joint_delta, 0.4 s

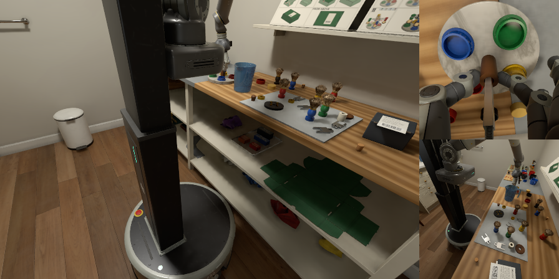R joints -24 56 31 83 -59 56 -20, 552 437 931, 13 -2 -99, 21 98 1, 22, tips 0 -24 175, 30 96 176, 0 21 178, -30 94 176. Torso joints 863. Base. Camera -251 -608 1226, 47 69 -55, 84 -55 3

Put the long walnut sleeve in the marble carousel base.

R500500500501500500500566t500451507i500520488m500538507r500520490 B500500500
